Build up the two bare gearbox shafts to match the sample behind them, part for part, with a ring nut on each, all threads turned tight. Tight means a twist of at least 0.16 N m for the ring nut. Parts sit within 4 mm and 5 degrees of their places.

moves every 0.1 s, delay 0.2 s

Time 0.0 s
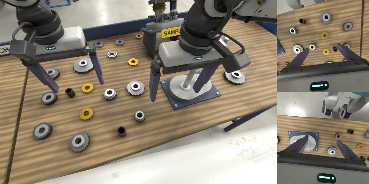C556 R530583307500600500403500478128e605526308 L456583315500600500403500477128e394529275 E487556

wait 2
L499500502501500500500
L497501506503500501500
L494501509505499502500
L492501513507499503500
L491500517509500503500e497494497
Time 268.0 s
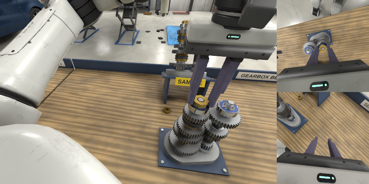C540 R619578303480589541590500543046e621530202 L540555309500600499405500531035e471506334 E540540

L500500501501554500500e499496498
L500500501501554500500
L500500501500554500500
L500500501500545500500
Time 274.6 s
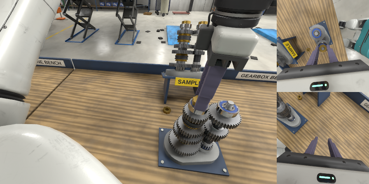C540 R619578303480589541590500543046e621530202 L540555309500600499455500411035e467491327 E540540

L499500501500552500500
L499500501500552500500e503511506
L499500501500551500500
L499500501501551500500
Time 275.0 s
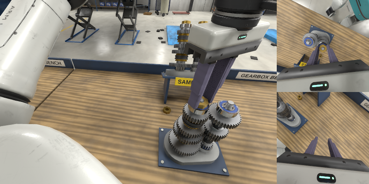C540 R619578303480589541590500543046e621530202 L540555309500600499405500469035e468497330 E540540

L499500501501550500500e503509504
L499500501500542500500
L499500501500532500500
L499500501500528500500
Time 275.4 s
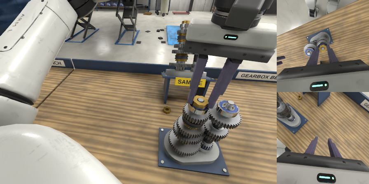C540 R619578303480589541590500543046e621530202 L540555309500600500412500547035e470502333 E540540

L499500501500527500500
L499500500501527500500
L499500500501526501500e502502500
L499500500500517501500
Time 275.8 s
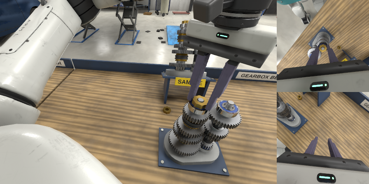C540 R619578303480589541590500543046e621530202 L540555309501600500434501575035e471504334 E540540

hold
hold
L499500501500501500510
hold
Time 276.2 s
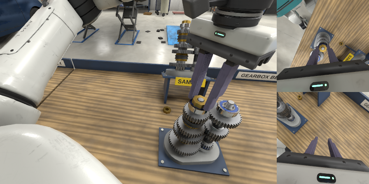C540 R619578303480589541590500543046e621529202 L540555309500600500450500586035e471505334 E540540

hold
L499500500
hold
hold
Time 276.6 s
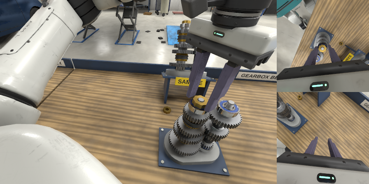C540 R619577303481589541590500543046e621529202 L540555310500600500451500587045e471505334 E540540

hold
hold
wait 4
L499489502500495500506
L497479505500490500500e495484494
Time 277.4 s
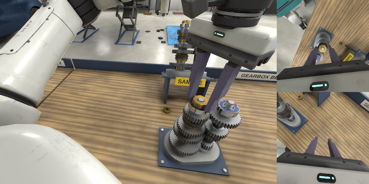C540 R619578303480589541590500543046e621529202 L540555309500600500451500587045e471505334 E540540

L495481509500486500500e490480493
L493489512500483500500e488487496
L493495514500482500500
L493497514500481500500
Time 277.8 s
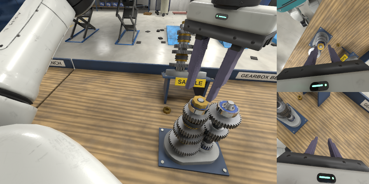C540 R619578303480589541590500543046e621530202 L538549312500600500437500578051e469500332 E540540

L493498514501481500500
L493499514500481500500
L494499514500481500500
L494499514500482500500
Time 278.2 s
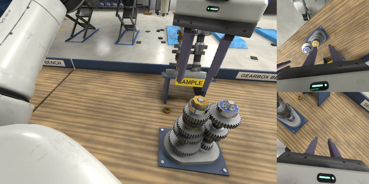C540 R619578303480589541590500543046e621530202 L535547318500600500418500557051e464499332 E540540

L494498514500482500500
L493498514500481501500e492496499
L494499514500481501500e493496498
L495500513500481500500
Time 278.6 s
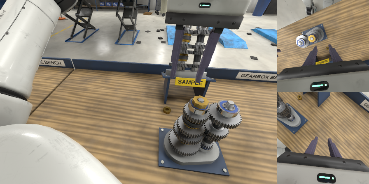C540 R619578303480589541590500543046e621530202 L533547324500600500405500531051e461499333 E540540

L495501513501482500500
L495502512501482500500
L496503511500481500500
L496504511500481500500
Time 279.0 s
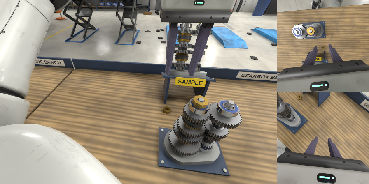C540 R619578303480589541590500543046e621530202 L530547330500600500400500503051e458498332 E540540

L496505510500482500500
L497506509500482500500
L498507508500481500500e496499500
L498508508500481500500e496498499
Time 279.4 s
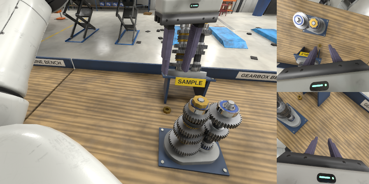C540 R619578303481589541590500543046e621530202 L529548335500600500403500475051e456498333 E540540

L498509507500482500500
L499510506500482500500
L499512505500481500500
L500513505501481500500
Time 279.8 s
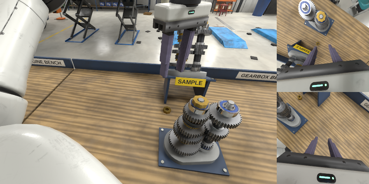C540 R619578303480589541590500543046e621530202 L528552338500600500414500448051e454498333 E540540

L500514504501481500500
L500514503500482500500
L501515502500482499500
L501516502500481500500
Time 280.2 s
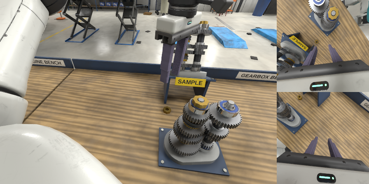C540 R619578303480589541590500543046e621529202 L528558340500600500433500426051e454500334 E540540

L501517502500481500500
L501517502500482500500
L501517502500482500500
L501517502500481500500
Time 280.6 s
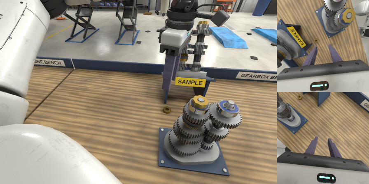C540 R619578303480589541590500543046e621529202 L528565341500600500456500410051e453502335 E540540

L500517502500481499500
L500516502500482499500
L500516502500482500500
L501517502500481500500
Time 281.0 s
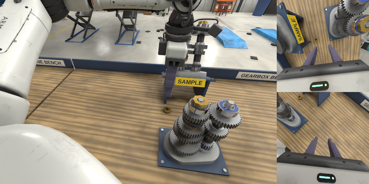C540 R619578303480589541590500543046e621529202 L528573342500600500484500401051e453504336 E540540

L500517502500481500500
L500517502500482500500
L500517502500482500500
L500517501500481500500
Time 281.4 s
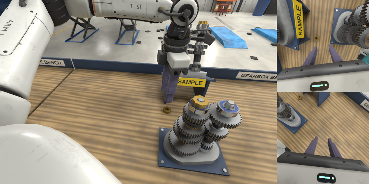C540 R619578303480589541590500543046e621530202 L528580342500600500512500401051e454506336 E540540

L499516502500481500500
L499517502500482500500e501502501
L499517501500482500500e501500500
L499517501500481500500
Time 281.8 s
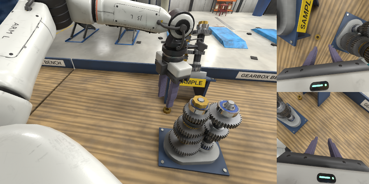C540 R619578303481589541590500543046e621530202 L528587343500600500540500408051e454508337 E540540

L499516502500481500500
L499516502501482500500
L499514502501485500500
L499510501500489499500
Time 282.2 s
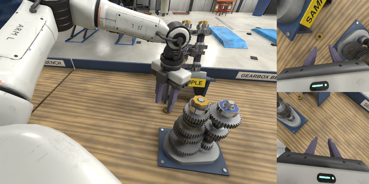C540 R619578303480589541590500543046e621530202 L528595344500600500564500423051e455509338 E540540

L499505500500494499500
L500502500500498500500
L500500500
hold
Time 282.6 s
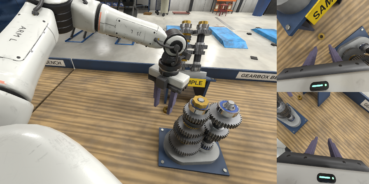C540 R619578303481589541590500543046e621530202 L527599344500600500574500433051e455510338 E540540

hold
L505508506
L511517512
L514523515
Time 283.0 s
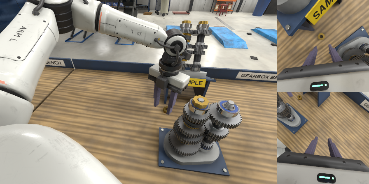C540 R619578303481589541590500543046e621530202 L528599344500600500574500433051e455510338 E540540

L514522515
L511518513
L508513509
L504507505
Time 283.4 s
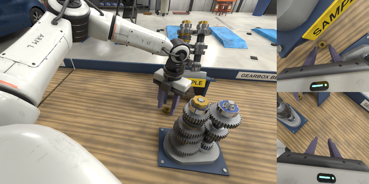C540 R619578303481589541590500543046e621530202 L533608351500600499574500433051e463515339 E540540

hold
L500500500
L500500500500500500460
L500500500500500500460
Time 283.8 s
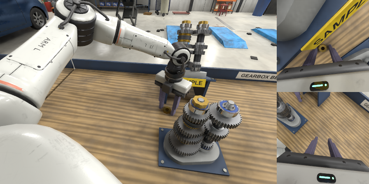C540 R619578303481589541590500543046e621529202 L535611352500600500574500433051e465518340 E540540

L500500500500500500460
L500500500500500500463
hold
hold
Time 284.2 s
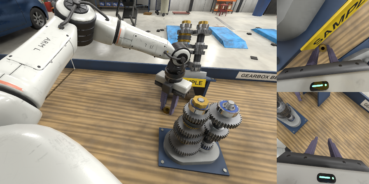C540 R619578303480589541590500543046e621530202 L535611353500600500574500433035e465518340 E540540

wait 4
L500487500
L500475499
L502467497
L504464493e499481494
L507460485
